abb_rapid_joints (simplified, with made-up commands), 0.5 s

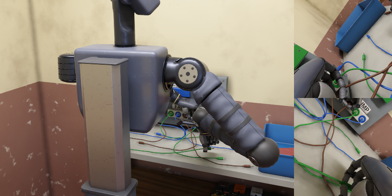R joints -15 49 -28 139 -2 -77 53, 341 -240 43, 3 -9 -100, 100 -4 3, 0, tips 17 40 104, 19 60 107, 6 44 64, -10 41 57, -21 40 52. L joints 85 1 -129 56 19 26 59, 600 -139 88, 22 -35 -91, 6 94 -34, 0, tips 18 -38 106, 19 -52 108, 7 -45 63, -10 -42 56, -22 -42 51. Torso joints 760. Base. Camera -970 -456 673, 90 34 -28, 35 -94 -2
T_ROB_R: MoveAbsJ [-15.1,48.6,-27.9,139.0,-2.4,-76.7,53.5], v10, fine, tool0;
T_ROB_R: g_MoveTo 0.0;
T_ROB_R: Set_thumb [17.3,40.5,104.4];
T_ROB_R: Set_index [18.6,60.0,106.9];
T_ROB_R: Set_middle [6.4,44.0,63.5];
T_ROB_R: Set_ring [-9.7,41.1,57.0];
T_ROB_R: Set_little [-21.4,40.5,51.7];
T_ROB_L: MoveAbsJ [85.4,0.7,-129.3,55.5,19.2,25.8,58.9], v10, fine, tool0;
T_ROB_L: g_MoveTo 0.0;
T_ROB_L: Set_thumb [18.0,-38.5,105.8];
T_ROB_L: Set_index [19.5,-51.7,108.1];
T_ROB_L: Set_middle [6.8,-44.9,62.7];
T_ROB_L: Set_ring [-10.3,-41.9,56.2];
T_ROB_L: Set_little [-21.9,-41.6,51.1];
Set_torso [760.3];
Set_base [0.0,0.0,0.0];

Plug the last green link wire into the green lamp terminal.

T_ROB_R: MoveAbsJ [-13.4,48.2,-27.7,139.0,-0.9,-77.8,52.7], v20, fine, tool0;
T_ROB_R: g_MoveTo 0.2;
T_ROB_R: Set_thumb [20.6,59.4,91.3];
T_ROB_R: Set_index [22.5,40.0,93.8];
T_ROB_R: Set_middle [6.5,44.4,62.8];
T_ROB_R: Set_ring [-10.7,42.2,55.9];
T_ROB_R: Set_little [-21.2,40.9,51.3];
T_ROB_L: MoveAbsJ [84.6,1.1,-127.8,54.7,16.2,25.2,60.5], v20, fine, tool0;
T_ROB_L: Set_thumb [20.7,-60.9,89.6];
T_ROB_L: Set_index [24.2,-30.3,89.8];
T_ROB_L: Set_middle [6.8,-44.4,63.1];
T_ROB_L: Set_ring [-10.5,-41.9,56.0];
T_ROB_L: Set_little [-21.3,-40.9,51.3];
Set_base [0.1,0.0,0.0];
